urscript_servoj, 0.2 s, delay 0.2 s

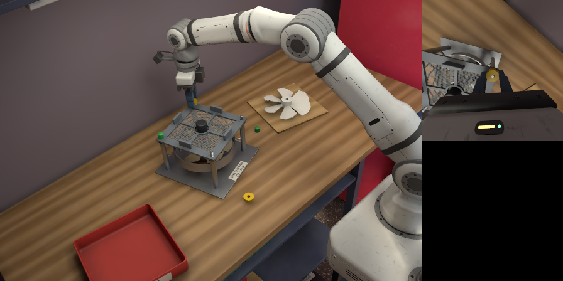R joints -14 44 65 0 72 -24, 707 163 150, 0 0 -100, 62 -79 0, 27. Torso joints 481. Camera -188 773 941, 60 -44 -66, -66 -75 -9
servoj([-0.2458, 0.7622, 1.1301, 0.0041, 1.2480, -0.4189])
rq_move(192)
set_torso([0.481])

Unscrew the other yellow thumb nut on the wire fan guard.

servoj([-0.2475, 0.7644, 1.1238, 0.0031, 1.2563, -1.3403])
rq_move(210)
